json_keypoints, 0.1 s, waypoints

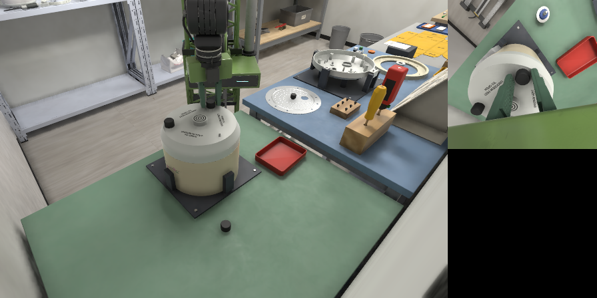R 690 -16 180, 0 0 -100, -22 98 0, 33. Base. Camera 1347 -14 585, -75 4 -66, 5 100 0
{"arm": {"points": [690.5, -16.3, 299.9, 695.9, -42.0, 179.9, 684.2, 9.6, 180.0]}, "base": [0.0, 0.0, 0.000]}

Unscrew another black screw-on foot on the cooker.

{"arm": {"points": [690.4, -16.3, 300.1, 694.4, -34.7, 180.0, 685.7, 2.2, 180.1]}, "base": [-0.4, 0.3, -0.001]}
